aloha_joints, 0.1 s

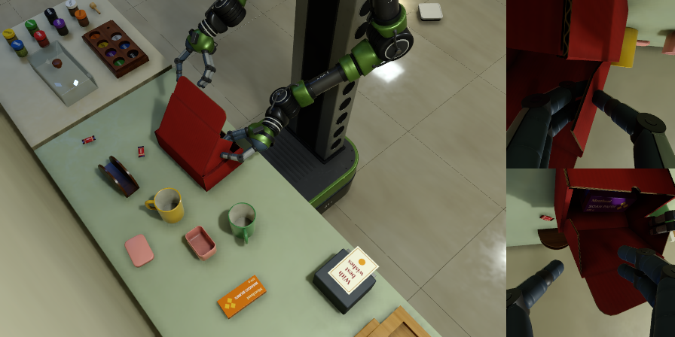R joints -38 -34 123 -54 -58 -36, 399 -83 191, 71 45 -54, -45 88 14, 61, tips 0 -40 146, 12 38 146, -12 38 147. L joints -23 -26 91 -102 -45 21, 459 149 122, 93 -33 -18, 33 94 -4, 0, tips 0 9 144, 12 -6 145, -12 -6 145. Torso joints 734. Base. Camera 843 795 1283, -31 -41 -86, -77 64 -3
[-0.406, -0.457, 1.592, -1.788, -0.783, 0.373, 0.00, 0.000, 0.009, 0.144, 0.012, -0.006, 0.145, -0.012, -0.006, 0.145, -0.666, -0.594, 2.150, -0.946, -1.018, -0.628, 0.48, 0.000, -0.040, 0.146, 0.012, 0.038, 0.146, -0.012, 0.038, 0.147, 0.734, 0.000, 0.000, 0.000]

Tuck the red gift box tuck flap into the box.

[-0.399, -0.452, 1.586, -1.782, -0.775, 0.364, 0.00, 0.000, 0.002, 0.142, 0.012, 0.011, 0.135, -0.012, 0.003, 0.141, -0.452, -0.556, 2.416, -0.454, -1.080, -1.401, 0.49, 0.000, -0.040, 0.146, 0.012, 0.039, 0.147, -0.012, 0.039, 0.147, 0.734, 0.000, 0.000, 0.000]
